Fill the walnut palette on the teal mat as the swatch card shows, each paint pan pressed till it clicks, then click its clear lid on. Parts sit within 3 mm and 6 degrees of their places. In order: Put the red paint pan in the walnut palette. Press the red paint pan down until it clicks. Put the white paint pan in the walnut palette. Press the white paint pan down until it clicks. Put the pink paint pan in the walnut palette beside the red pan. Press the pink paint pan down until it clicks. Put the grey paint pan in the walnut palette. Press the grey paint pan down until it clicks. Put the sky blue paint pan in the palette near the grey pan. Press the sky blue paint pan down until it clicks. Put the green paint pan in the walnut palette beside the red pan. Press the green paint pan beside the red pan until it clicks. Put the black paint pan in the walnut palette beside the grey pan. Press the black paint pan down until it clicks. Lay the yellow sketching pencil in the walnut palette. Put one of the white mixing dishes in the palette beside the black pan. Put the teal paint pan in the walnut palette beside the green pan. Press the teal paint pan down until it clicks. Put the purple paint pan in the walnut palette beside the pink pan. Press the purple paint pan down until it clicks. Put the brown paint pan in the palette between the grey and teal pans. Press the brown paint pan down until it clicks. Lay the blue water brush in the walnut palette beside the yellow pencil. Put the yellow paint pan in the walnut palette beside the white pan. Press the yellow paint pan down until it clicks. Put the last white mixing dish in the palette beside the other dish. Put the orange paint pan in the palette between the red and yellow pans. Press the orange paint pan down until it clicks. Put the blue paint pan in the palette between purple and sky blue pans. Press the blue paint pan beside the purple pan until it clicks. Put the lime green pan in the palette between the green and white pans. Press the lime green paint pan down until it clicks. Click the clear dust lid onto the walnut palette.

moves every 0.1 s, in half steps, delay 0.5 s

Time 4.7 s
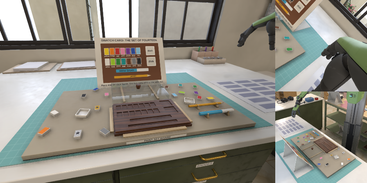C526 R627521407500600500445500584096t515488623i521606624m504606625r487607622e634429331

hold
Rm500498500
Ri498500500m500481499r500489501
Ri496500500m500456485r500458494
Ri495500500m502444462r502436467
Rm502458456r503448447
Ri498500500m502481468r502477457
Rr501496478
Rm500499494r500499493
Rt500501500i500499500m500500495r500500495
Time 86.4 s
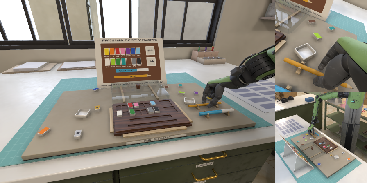C526 R573577377474596493480502598009t515530625i515564626m506543574r490540566e628477322

hold
R498500499
hold
hold
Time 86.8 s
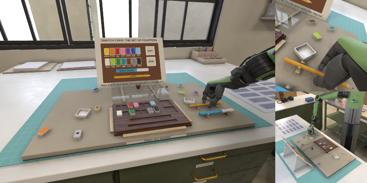C526 R574577377474596493480501598009t515530625i515564626m506543574r490540566e628477322

hold
Rt500506500i500494500
hold
Rt500506500i501493500
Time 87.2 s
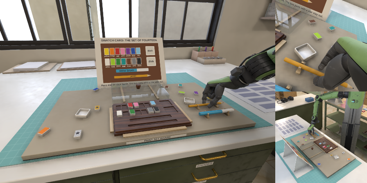C526 R573577377474596493480502598009t515530625i515564626m506543574r490540566e628477322

Rt500505500i501493500
Rt500502500i501496500
Rt500505498i501494497m500500499r500500499
Rt501510496i502489495m500500497r500500497
Rt501514495i502487494
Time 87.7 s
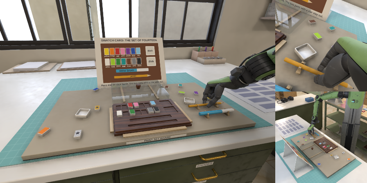C526 R573577377474596493480502598002t515534625i516559626m506543574r490540566e628477322

R494490498500500494500m500500497r500500497
R485472496500498484500m500500497r500500497
R460462485503498484500i502487495m500500497
R432468469506500492500m500500497r500500497
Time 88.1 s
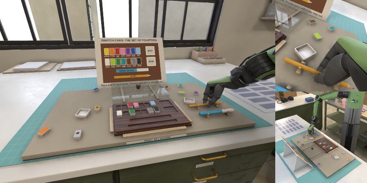C526 R573577377474596493480502598000t515535625i516557626m506543574r490541566e628477322

R412478452509502505500
R406484444508500512500t502513496m500500497r500501497
R405488442505500515500
R405492442503500515500
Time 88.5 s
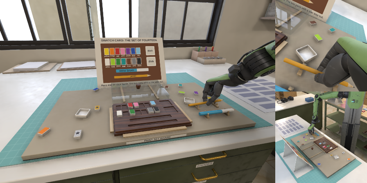C526 R572573376480598494480502598000t515536624i516556625m506544570r490541562e628474325

R402494443503500515500m500500497r500501498
R402494446501500514500
R402494446500500513500
R402496446497500510500m500501499r499501499
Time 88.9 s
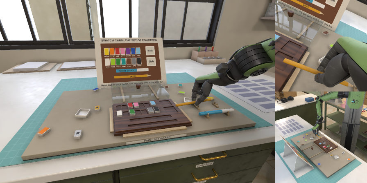C526 R554569367477597499480496598000t515536624i516556625m506544567r490541558e628481320

R405502448495500506500
R408510451492498501500
R430514462491496498500
R463510479
